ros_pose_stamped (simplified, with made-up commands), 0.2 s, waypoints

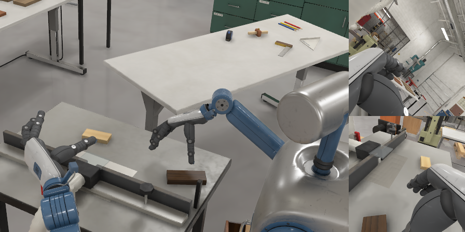R 564 -462 984, 5 39 -92, 100 -6 3, 136, tips 21 -16 175, 30 149 177, 6 149 178, -18 150 173, -40 147 146. L 744 -10 1299, 5 -100 4, -97 -6 -22, 136, tips 21 15 175, 30 -148 177, 6 -149 178, -18 -150 173, -40 -147 146. Camera 116 974 2075, 26 -81 -52, -93 -35 9
right_pose: {position: {x: 0.5636, y: -0.4618, z: 0.9844}, orientation: {x: -0.710, y: -0.674, z: -0.158, w: 0.127}}
right_gripper: {position: 0.1363}
right_thumb: {thumb_x: 0.0213, thumb_y: -0.0156, thumb_z: 0.1752}
right_index: {index_x: 0.0299, index_y: 0.1485, index_z: 0.1769}
right_middle: {middle_x: 0.0057, middle_y: 0.1492, middle_z: 0.1779}
right_ring: {ring_x: -0.0178, ring_y: 0.1498, ring_z: 0.1727}
right_little: {little_x: -0.0399, little_y: 0.1471, little_z: 0.1458}
left_pose: {position: {x: 0.7436, y: -0.0098, z: 1.2987}, orientation: {x: 0.446, y: -0.528, z: 0.574, w: 0.438}}
left_gripper: {position: 0.1363}
left_thumb: {thumb_x: 0.0213, thumb_y: 0.0154, thumb_z: 0.1753}
left_index: {index_x: 0.0299, index_y: -0.1484, index_z: 0.1770}
left_middle: {middle_x: 0.0056, middle_y: -0.1490, middle_z: 0.1779}
left_ring: {ring_x: -0.0178, ring_y: -0.1499, ring_z: 0.1726}
left_little: {little_x: -0.0399, little_y: -0.1470, little_z: 0.1459}

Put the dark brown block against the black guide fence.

right_pose: {position: {x: 0.5267, y: -0.4489, z: 0.9844}, orientation: {x: -0.625, y: -0.745, z: -0.163, w: 0.169}}
right_thumb: {thumb_x: 0.0212, thumb_y: -0.0155, thumb_z: 0.1753}
right_index: {index_x: 0.0299, index_y: 0.1484, index_z: 0.1770}
right_middle: {middle_x: 0.0056, middle_y: 0.1491, middle_z: 0.1780}
right_ring: {ring_x: -0.0178, ring_y: 0.1497, ring_z: 0.1727}
right_little: {little_x: -0.0399, little_y: 0.1470, little_z: 0.1459}
left_pose: {position: {x: 0.7437, y: -0.0091, z: 1.2990}, orientation: {x: 0.446, y: -0.528, z: 0.575, w: 0.438}}
